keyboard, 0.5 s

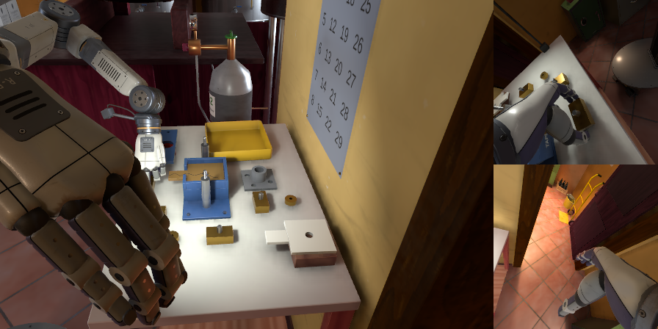R -101 200 178, 0 100 0, 92 0 -38, 96, tips 15 -12 123, 21 106 124, 4 106 125, -13 107 122, -28 104 102. L -253 575 753, -2 99 13, -11 -13 98, 71, tips 15 -4 124, 24 -91 126, 6 -91 125, -10 -42 57, -22 -41 53. Base. Camera 598, 2 56 83, 100 -3 0

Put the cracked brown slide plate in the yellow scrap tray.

L> r30 x2 thumb 0 -4 0 index 0 4 0 middle 1 4 0 ring 0 0 5 little 0 1 4
